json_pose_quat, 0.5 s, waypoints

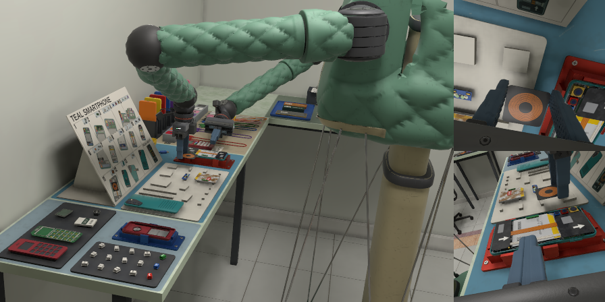R 560 -211 63, -1 94 -34, 100 1 1, 0. L 632 -54 56, -1 0 -100, 1 -100 0, 53. Base. Camera 93 1714 723, 20 -92 -33, -97 -23 7
{"right": {"position": [0.560, -0.211, 0.063], "rotation": [0.409, -0.573, -0.583, -0.406], "gripper": 0.000}, "left": {"position": [0.632, -0.054, 0.056], "rotation": [0.001, -1.000, -0.004, 0.003], "gripper": 0.053}, "base": [0.000, 0.000, 0.000]}

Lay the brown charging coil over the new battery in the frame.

{"right": {"position": [0.559, -0.211, 0.064]}, "left": {"position": [0.594, -0.142, 0.056], "rotation": [0.000, -1.000, -0.003, 0.003], "gripper": 0.043}}
